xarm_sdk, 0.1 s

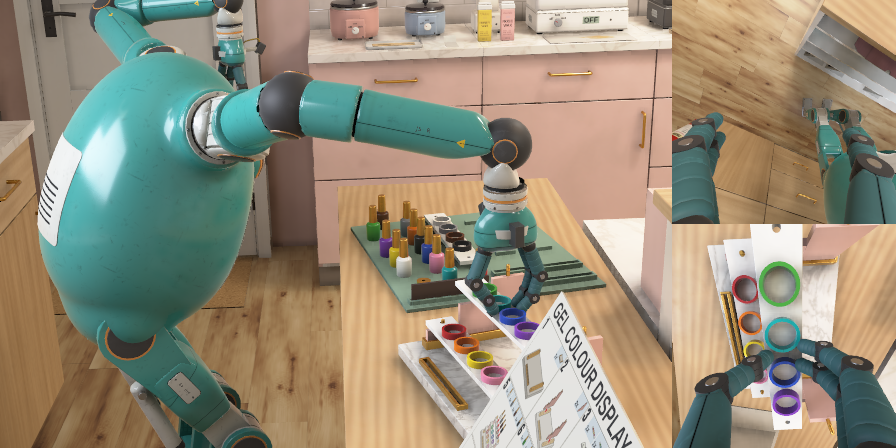R 287 -727 136, 2 0 -100, 99 -15 2, 24, tips 0 -20 145, 12 22 147, -12 20 146. L 265 349 218, 0 0 -100, 0 -100 0, 126, tips 0 75 145, 12 -74 147, -12 -74 147. Base. Camera -465 -1842 750, 38 86 -34, 91 -42 -4
right.set_servo_cartesian([286.7, -727.3, 136.4, 178.7, 0.0, 81.5])
right.set_gripper_position(161)
right.move_thumb(0.0, -20.1, 145.3)
right.move_index(11.5, 22.3, 147.0)
right.move_middle(-11.5, 19.6, 145.8)
left.set_servo_cartesian([264.7, 349.3, 218.2, 179.9, 0.0, 0.0])
left.set_gripper_position(850)
left.move_thumb(0.0, 75.1, 145.4)
left.move_index(11.5, -74.1, 146.5)
left.move_middle(-11.5, -74.1, 146.5)
base.move(0.0, 0.0, 0.0)

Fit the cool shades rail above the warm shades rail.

right.set_servo_cartesian([286.0, -727.1, 134.3, 178.7, 0.0, 81.5])
right.set_gripper_position(60)
right.move_thumb(0.0, 2.0, 135.2)
right.move_index(11.5, 3.4, 140.0)
right.move_middle(-11.5, 3.8, 139.9)
left.set_servo_cartesian([264.6, 349.5, 218.1, 179.9, 0.0, 0.0])
base.move(-0.1, 0.0, 0.0)
